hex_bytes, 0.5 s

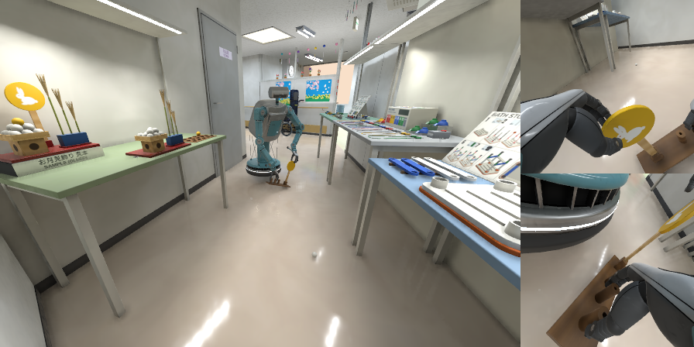R 143 888 2056, -25 95 -17, 77 31 56, 76, tips 16 2 125, 21 92 126, 5 94 125. L 397 723 2228, -36 88 -30, -57 5 82, 34, tips 15 -22 124, 21 -71 125, 4 -71 125. Base. Camera 1036, -1 37 93, 100 1 0

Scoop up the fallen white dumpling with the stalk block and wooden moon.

8008008008008008005E480080080080080080080080080086E79990C791768838A44800800800800800800800800800800800800
